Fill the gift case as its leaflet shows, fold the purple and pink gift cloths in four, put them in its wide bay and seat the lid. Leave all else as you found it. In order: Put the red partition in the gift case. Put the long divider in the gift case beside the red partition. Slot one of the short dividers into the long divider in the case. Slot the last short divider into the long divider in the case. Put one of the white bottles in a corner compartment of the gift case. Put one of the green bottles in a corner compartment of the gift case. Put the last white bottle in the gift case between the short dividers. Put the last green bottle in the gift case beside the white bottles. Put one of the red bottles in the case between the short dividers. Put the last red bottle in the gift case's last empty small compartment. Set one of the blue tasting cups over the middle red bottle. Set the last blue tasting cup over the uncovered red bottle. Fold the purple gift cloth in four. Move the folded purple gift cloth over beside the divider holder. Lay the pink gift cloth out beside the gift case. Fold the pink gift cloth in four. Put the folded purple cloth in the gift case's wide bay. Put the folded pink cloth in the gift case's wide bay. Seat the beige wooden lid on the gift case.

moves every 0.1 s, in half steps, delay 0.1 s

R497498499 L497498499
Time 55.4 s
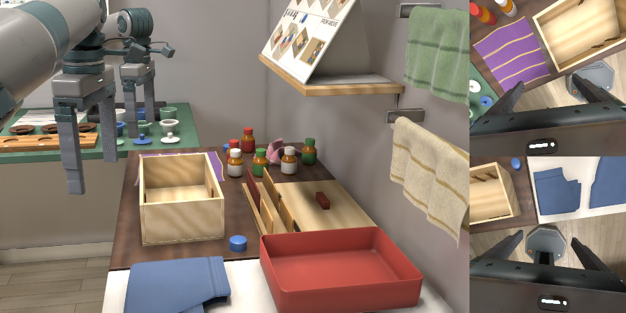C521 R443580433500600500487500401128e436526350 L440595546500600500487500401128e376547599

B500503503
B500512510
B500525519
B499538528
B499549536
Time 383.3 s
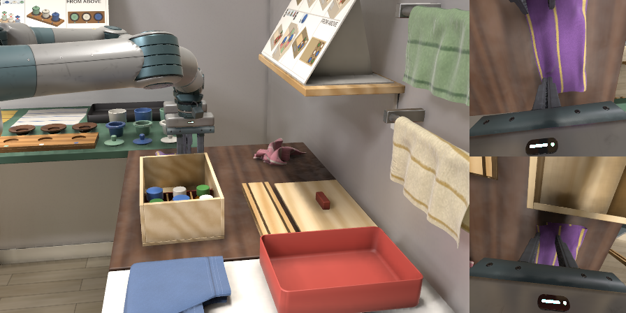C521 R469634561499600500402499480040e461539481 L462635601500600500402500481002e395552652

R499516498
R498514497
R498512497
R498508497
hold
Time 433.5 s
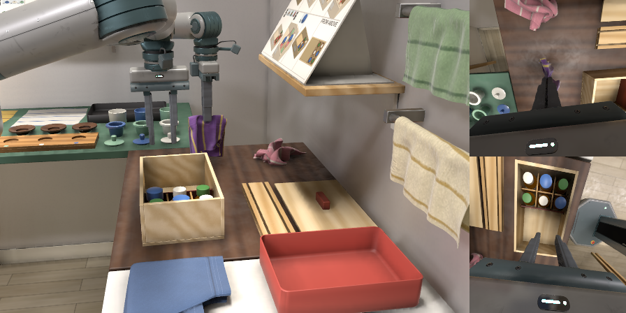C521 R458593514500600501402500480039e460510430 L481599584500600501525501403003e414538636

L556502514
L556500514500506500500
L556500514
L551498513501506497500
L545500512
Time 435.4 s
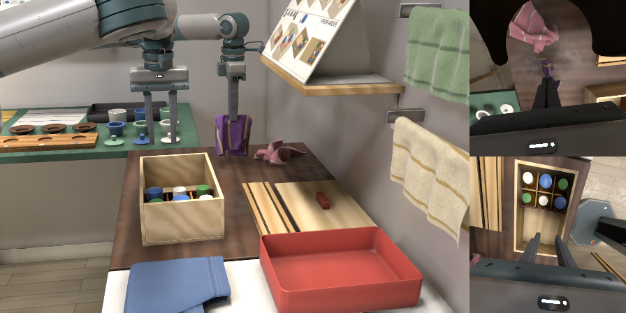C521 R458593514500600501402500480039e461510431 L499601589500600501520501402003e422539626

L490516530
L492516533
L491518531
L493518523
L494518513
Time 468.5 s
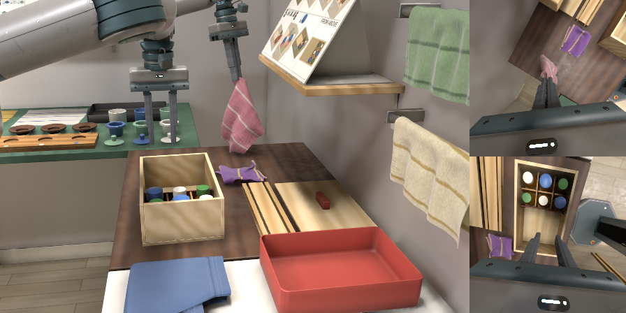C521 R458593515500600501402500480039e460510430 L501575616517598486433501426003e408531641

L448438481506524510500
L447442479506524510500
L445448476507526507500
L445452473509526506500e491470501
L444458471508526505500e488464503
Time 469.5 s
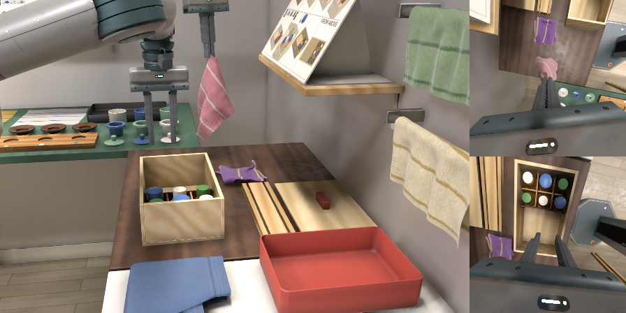C521 R458593515500600501402500480039e460510430 L480557607506600493411502454003e402518643

L443474462508528505500e486460497
L445476466508526505500e485458495
L449476468506524506500e488466496
L456480471505520504500e491470494
L463484476505518504500e494476494
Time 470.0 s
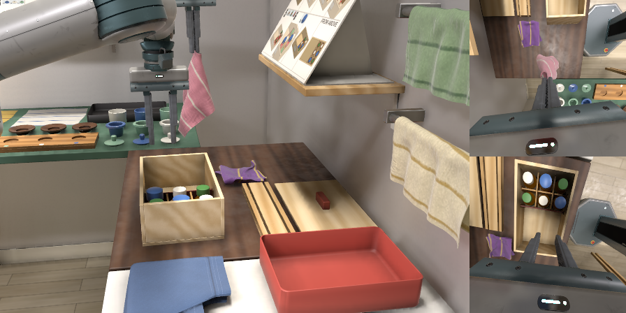C521 R458593515500600501402500480039e460510430 L469553600502600498404501471003e398510643

L472488482504512502500e494476494
L481490488503510501500e496478493
Le497484495
hold
L496498498
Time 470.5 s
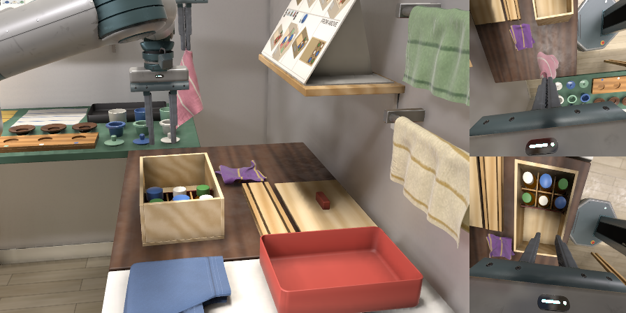C521 R458593515500600501402500480039e460510431 L464551597500600500402500480003e396505643

hold
hold
hold
hold
hold
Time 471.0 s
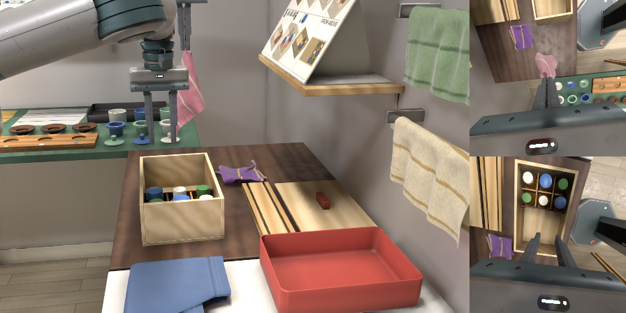C521 R458593515500600501402500480039e460510431 L464551597500600500402500480003e395505643

hold
hold
hold
hold
hold
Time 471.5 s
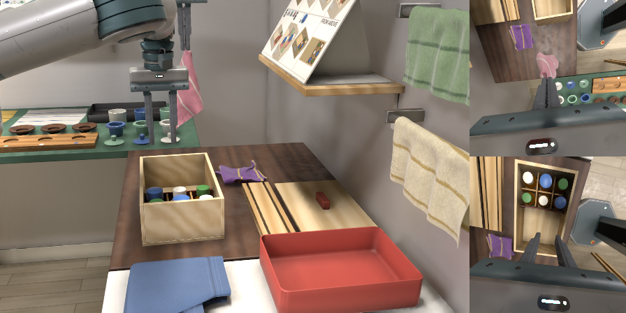C521 R458593515500600501402500480039e460510430 L464551597500600500402500480003e395505643

hold
hold
hold
hold
hold
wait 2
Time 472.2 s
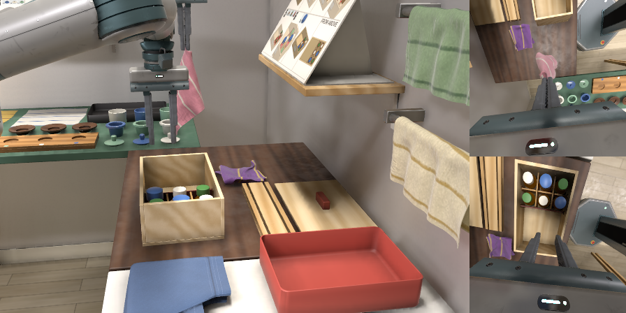C521 R458593515500600501402500480039e460510430 L464551597500600500402500480003e395505643

hold
hold
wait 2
R498496501502500499500
R499494506504500500503 L496498498500502500500
R498490515510500501500 L496498498500506500500
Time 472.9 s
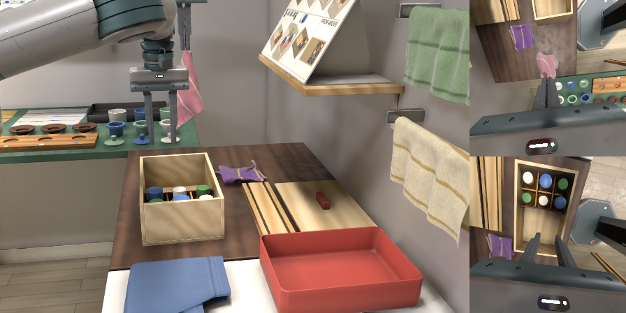C521 R458593515500600501402500480039e460510430 L464551597500600500402500480003e395505643

R499488524517500504503 L494498499500508500500
R498484534523500507500 L493496500500512500500
R499478543530500507504 L493496500501514502500
R498474553536500508500 L491498501501518502500
R498470560540500508503 L489498502501520502500
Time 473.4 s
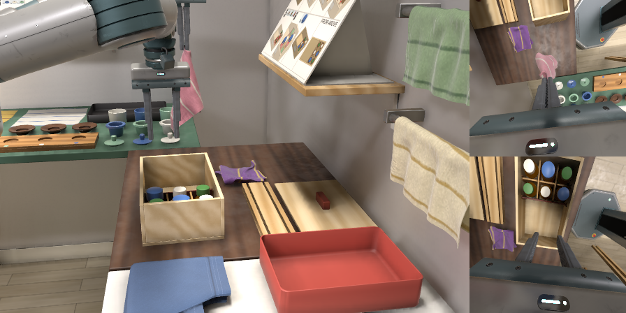C521 R458591520498599512402500480049e461513428 L463550598500600500401500486003e395505644

R498470565541500509500 L488498503500524500500
R499468567543500508500 L488498503500526500500
R499470567543502508500 L487498501500528500500
R499474567540502508504e506546480 L487498501500530500500
R498478565540500508500e506544487 L485498502500530500500
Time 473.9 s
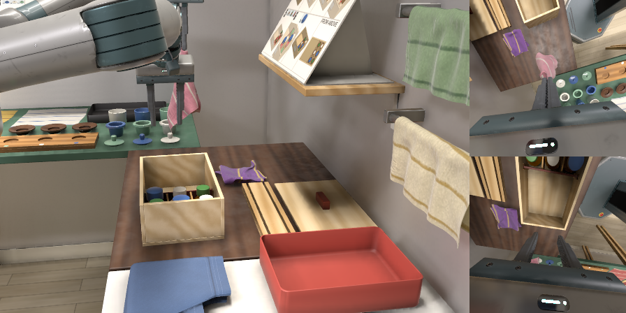C521 R458585533492592538402500480052e462520422 L461550598500600500400500502003e394506645

R499482567538500507500e508548495 L486498504500530500500e490494504
R498486568538500507500 L486498504500528500500
R498490568535500506500 L486498504500530500500
R499494567535500506500 L487498501500530500500
R499494567535500506503 L485498502500530500500
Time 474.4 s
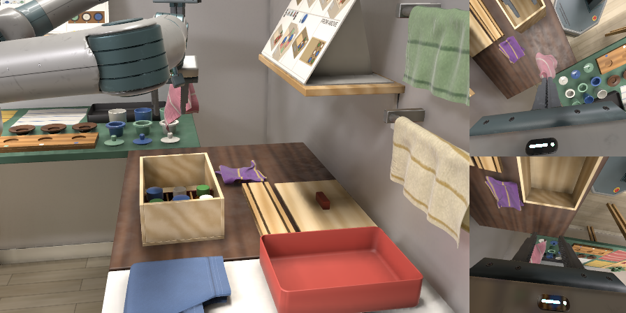C521 R458582546488579560402500481056e463529421 L459551599500600500402500522003e392506646

R499494567535500506500 L488498503500526500500
R498494565535500506500 L488498503500524500500
R499492562532500506500 L489498502500522500500
R499494558529500505500 L489498502500520500500
R499494548527500505500 L491498501500516500500e497496499
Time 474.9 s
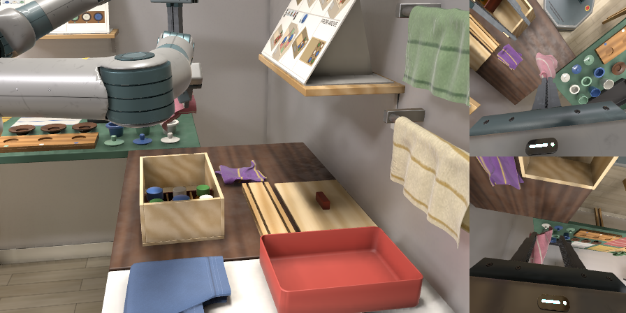C521 R459581560485563576402500480059e465542423 L457551600500600500408500539003e391507648

R498494539522500505500 L493496500500512500500e496488498
R498496527517500504500 L494496499500510500500
R497496518 Le495484496
R497496511506502501500
L496498498
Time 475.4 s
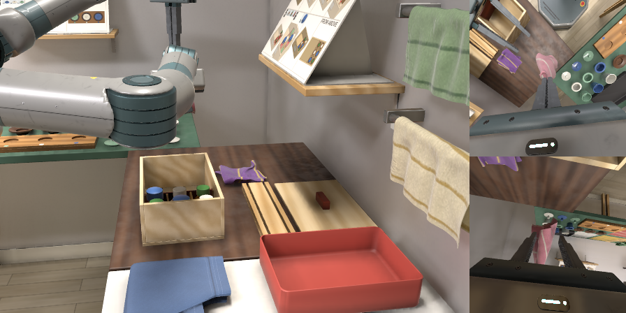C521 R459581568483552584402500480059e465550426 L456550601500600500412500547003e389506648

hold
R499498498502500499500
hold
hold
hold
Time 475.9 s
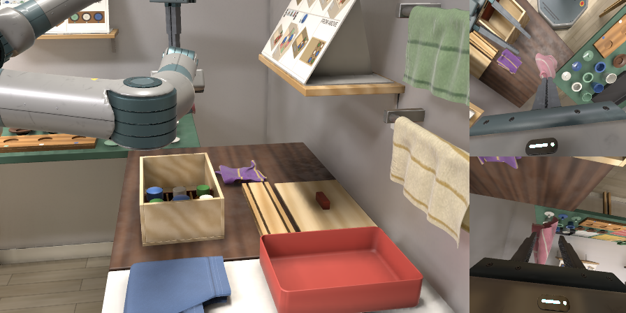C521 R459581569483550585402500481059e465551427 L456551601500600500412500548003e388505648

hold
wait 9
L499498498500488500500
L499498498500474500500
R496498498500502500500 L499498498500460500500
L498496497500452500500
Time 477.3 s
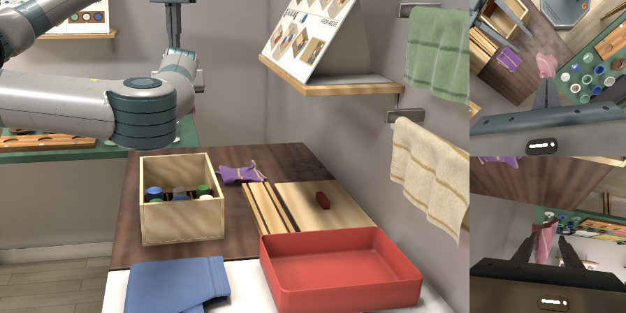C521 R459581569483550585402501481059e465551426 L456551601500600500409500541003e388505648

R494498499500504500500 L498496497500446500500e501488494
R494500499 L498496497500442500500
R493500500500504500500 L498498497500438500500
R493502500500504500500e501488502 L498498497500432500500
R491500501500506500500e501484502 L498498497500428500500
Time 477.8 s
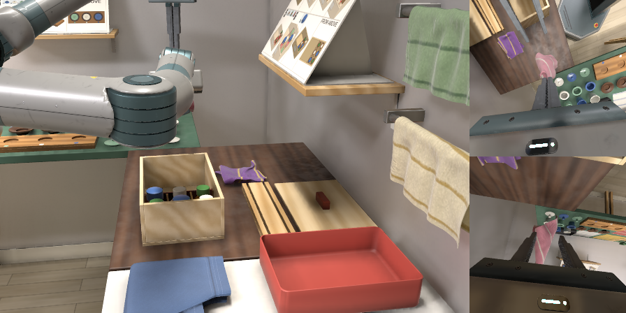C521 R458581569485550585401500483059e465550426 L456551601500600500400500504003e388503647

R491500501500506500497 L496498498502424499500e497482492
R489500502500508500500 L497498499502422499500
R489500502500508500500 L499496498502418499500
R489502502500510500500 L499498498500414500500
R489504502497510499497 L499498498500412500500e500486493
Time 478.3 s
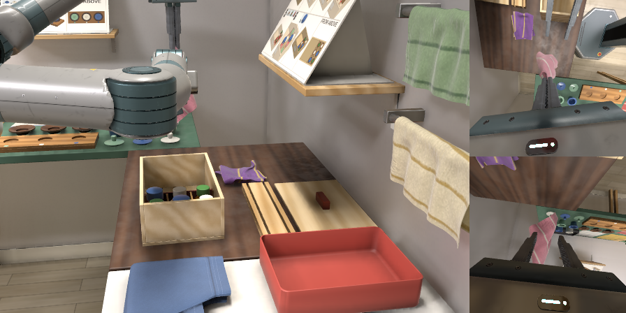C521 R457581569489550586401500488056e465546427 L456550601500600500412500452003e386500647

R488504503497510499500 L498498497500410500500
R486504504499512498500 L498496497500408500500
R486502504500512500500 L496498498500404500500e496480490
R486502504500512500497 L496498498500402500500
R488502503500512500500 L499498498500402500500
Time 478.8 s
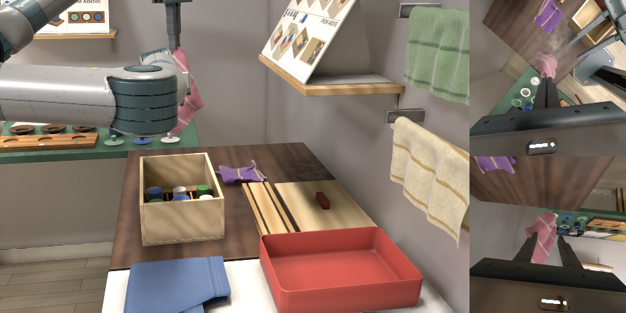C521 R455582570496551586400500495050e465546428 L456551601500600500457500410003e385497646

R486504504500512500500e500516512 L498498497500402500500e498478489
R486504504500512500500 L498496497500400500500
R488502503500512500497 L498496497502400499500
R488502503500512500500 L498498497502400499500
R488504503500512500500 L499498498500402500500e497480488
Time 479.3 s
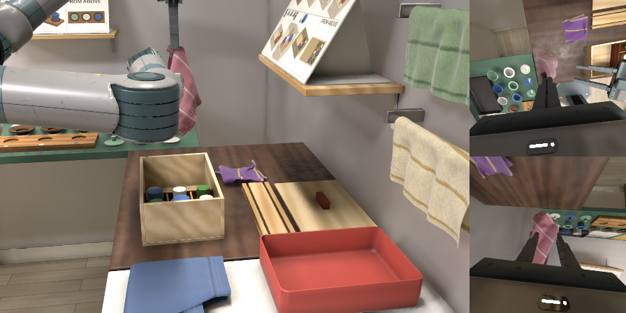C521 R453583572503552586400500503047e466549430 L456550601500600500524500403003e383492644

R488504503498512501500 L499498498500402500500
R488502503499512498497 L499498498500404500500
R488502503499512498500 L496496498502406499500e496478486
R487502501499510498500 L496498498502408499500
R489502502500510500500 L498496497501410497500
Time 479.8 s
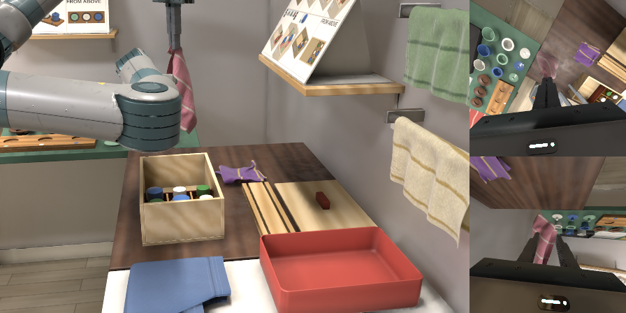C521 R451585573510552585401501511044e466554433 L456551601499600500578501438003e382488642

R489500502500510500500 L499498498500412500500e498478485
R489502502500510500500 L499498498499416498500
R489502502500508500497 L498498497500420500500e504496495
R491502501500508500500 L498496497500424500500
R493500500500506500500 L498496497500426500500
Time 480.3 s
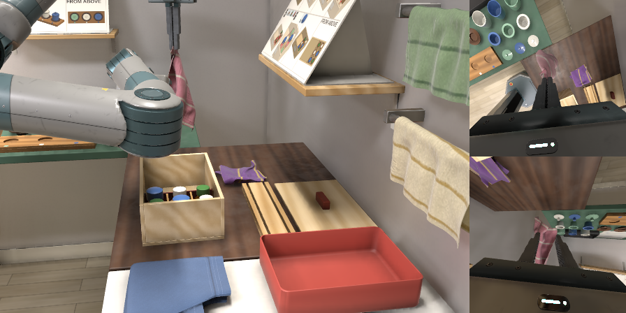C521 R449585573515553584402500518041e466557437 L456551601500600500600500492003e380484640

R493500500500506500500 L499496498500430500500
L499498498502434499500
R494500499500504500500 L498498497502440499500
L498498497502444499500
R496500500 L498498497500448500500
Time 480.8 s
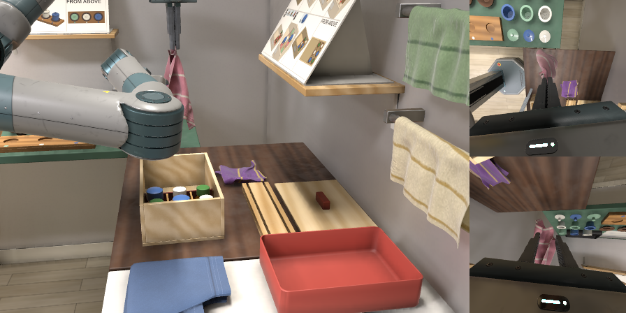C521 R448586574518553583402500521041e466559439 L456551601500600500593500537003e380483639

R497498499500502500500 L498498497500454500500
L499498498500468500500
hold
hold
hold
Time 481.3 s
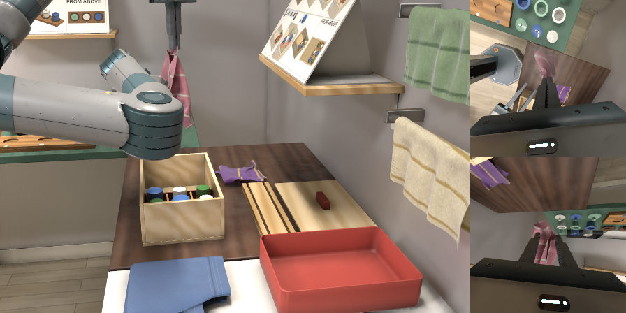C521 R448586574519553583402500522041e466560440 L456551601500600500581500559003e379481638

hold
hold
hold
hold
hold
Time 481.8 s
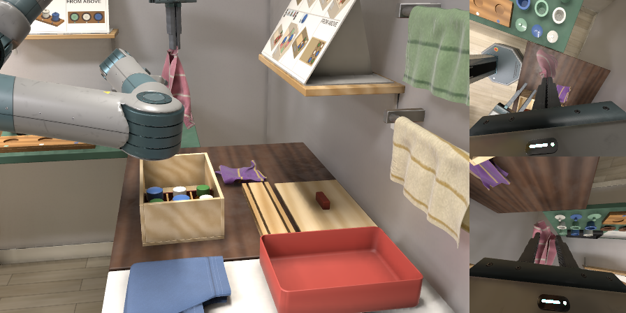C521 R448586574519553583403500522041e466560440 L456551601500600500581500559003e379481638

hold
hold
hold
hold
L498496497
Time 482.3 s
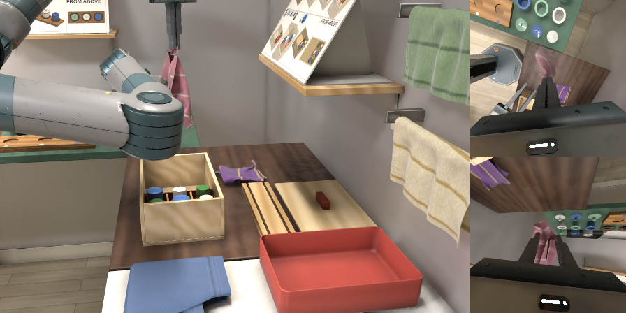C521 R448586574519553583403500522041e466560440 L456551601500600500581500559003e379481638

hold
hold
hold
hold
hold
hold
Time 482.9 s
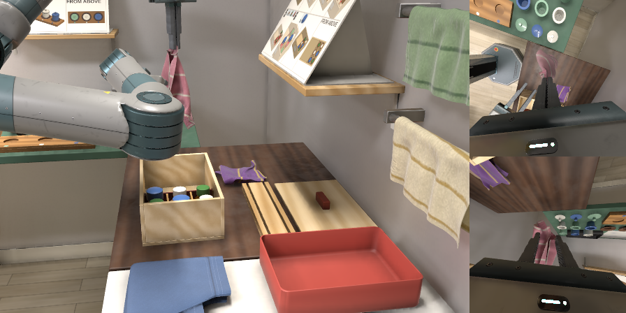C521 R448586574519553583403500522041e466560440 L456550601500600500581500559003e379481638

hold
hold
hold
hold
R498500504500500500497
R499502510500502500495
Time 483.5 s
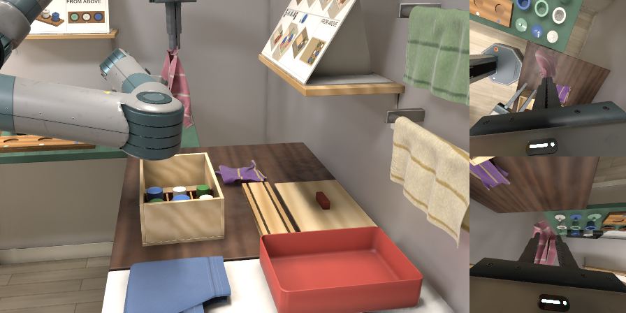C521 R448586574519553583403500522041e466560440 L456550601500600500581500559003e379481638

R501508521500504500500e500504526
R503512531500506500500
R504514540500508500500
R504516545500508500496
R506516543502508499500
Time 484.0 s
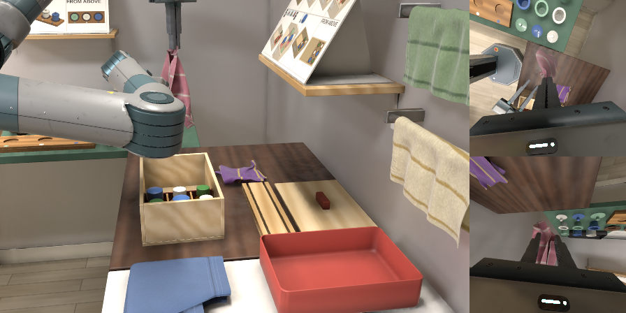C521 R449588579522553582403500525032e466561445 L456550601500600500581500559003e379481638

R506518539
R507518533502504499500 L498498497
R505518530500502500500
R506516529
R505516527e496506524
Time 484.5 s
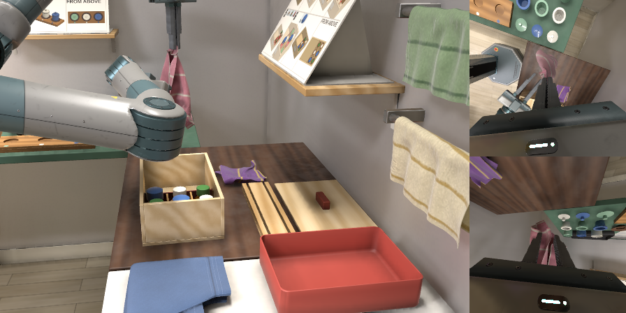C521 R450592587524553581404500528032e464565453 L456550601500600500581500559003e379481638

R508518528e496506524
R507518526
R507516526
R506514525
R504512521
